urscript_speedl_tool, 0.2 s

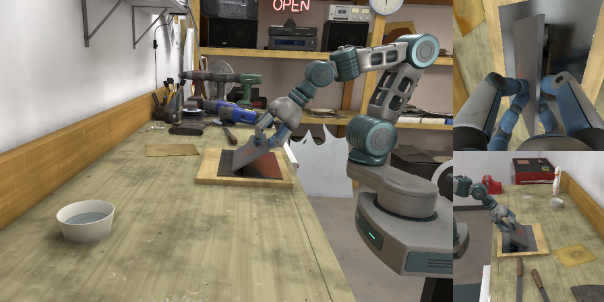R 112 255 967, -58 81 3, 54 41 -74, 8, tips 0 -11 155, 16 0 158, 0 16 159, -10 0 153. Camera 337, 1 28 96, 100 -4 0

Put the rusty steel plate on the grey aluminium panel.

speedl(in_tool([0.013, 0.008, 0.023, 0.00, 0.00, 0.00]), a=5)
rq_move(255)
set_thumb([0.003, -0.126, 0.083])
set_index([0.203, 0.010, 0.168])
set_middle([0.015, 0.207, 0.160])
set_ring([-0.179, 0.010, 0.155])
